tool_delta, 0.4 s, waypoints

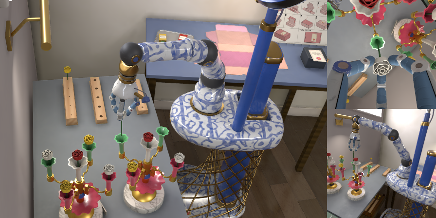R -47 1071 1127, -8 99 -7, -92 -10 -38, 29, tips 0 -22 147, 21 11 146, -19 11 147. Base. Camera 1489, 7 68 73, 100 -10 0

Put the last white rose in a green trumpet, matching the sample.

R499498520499499500485t500504499i497499499m503497499
